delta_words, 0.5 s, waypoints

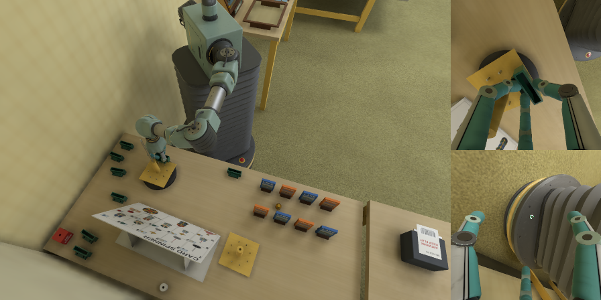R -120 1413 1356, 32 87 -38, -2 -39 -92, 142, tips 0 -82 147, 71 41 147, -71 41 147. L -328 989 591, -1 100 -2, 34 3 94, 20, tips 0 21 147, 13 -9 145, -13 -9 145. Base. Camera 1820, -1 85 53, 100 1 0

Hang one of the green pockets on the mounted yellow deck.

R right 0m500500500 L left 1 down 11 near 3 tipaway 0 close 15t500493498i499505499m501505499 B500500500
